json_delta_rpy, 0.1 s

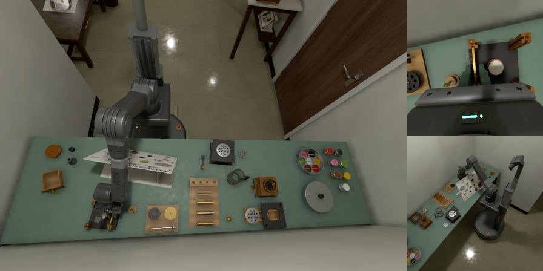R 701 -161 871, 43 -6 -90, -14 -99 -1, 18. Base. Camera 700 159 2003, -37 15 -92, 5 99 14

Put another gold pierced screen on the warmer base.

{"arm": {"position": {"x": 0.6, "y": 0.5, "z": 8.3}}}
